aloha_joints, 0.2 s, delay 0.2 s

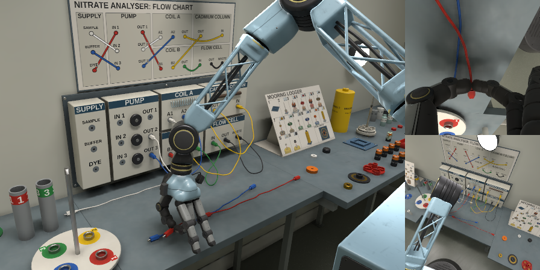R joints 15 54 38 110 -41 31 -136, 636 198 41, -7 17 -98, -100 -6 6, 0, tips 0 -14 157, 30 115 165, 0 8 160, -30 115 165. Torso joints 521. Base. Camera 13 701 652, 67 -65 -37, -68 -73 3
[0.270, 0.942, 0.669, 1.928, -0.715, 0.546, -2.375, 0.00, 0.000, -0.014, 0.157, 0.030, 0.115, 0.165, 0.000, 0.008, 0.160, -0.030, 0.115, 0.165, 0.521, 0.000, 0.000, 0.000]

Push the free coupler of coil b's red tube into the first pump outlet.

[0.300, 0.896, 0.684, 1.901, -0.666, 0.592, -2.343, 0.00, 0.000, -0.012, 0.156, 0.030, 0.120, 0.161, 0.000, 0.004, 0.157, -0.030, 0.115, 0.164, 0.521, 0.000, 0.000, 0.000]
